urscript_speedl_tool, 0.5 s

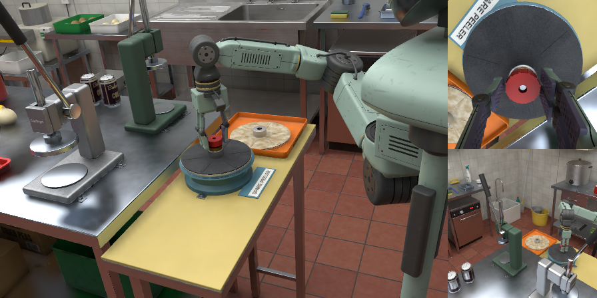R -79 548 1072, 0 100 0, -92 0 -38, 48. Camera 670, -5 48 88, 100 10 0

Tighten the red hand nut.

speedl(in_tool([0.000, 0.000, 0.001, 0.00, 0.01, -1.94]), a=5)
rq_move(152)
